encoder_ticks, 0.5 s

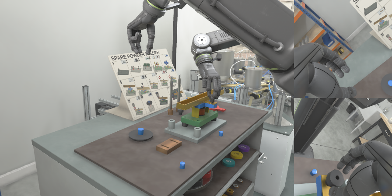R joints 107 38 -114 94 144 -80 -100, 428 -117 148, -5 5 -100, -79 61 7, 31, tips 13 18 104, 20 61 105, 5 61 105, -8 34 55, -18 33 50. L joints 135 40 -114 105 91 -71 64, 534 139 320, 0 0 -100, -100 0 0, 25, tips 13 -21 105, 20 -58 105, 5 -58 105, -8 -34 56, -18 -33 50. Torso joints 717. Base. Camera 29 688 397, 64 -71 -29, -75 -67 0
3269,2485,750,3123,3690,1140,909,31,13,18,104,20,61,105,5,61,105,-8,34,55,-18,33,50,3581,2498,757,3243,3085,1244,2777,25,13,-21,105,20,-58,105,5,-58,105,-8,-34,56,-18,-33,50,717,0,0,2048

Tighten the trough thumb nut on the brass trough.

3287,2467,721,3114,3703,1131,876,30,13,19,104,20,60,105,5,60,105,-8,34,55,-18,33,50,3581,2498,757,3243,3085,1245,2777,25,13,-20,104,20,-58,105,5,-58,105,-8,-34,56,-18,-33,51,718,0,0,2048
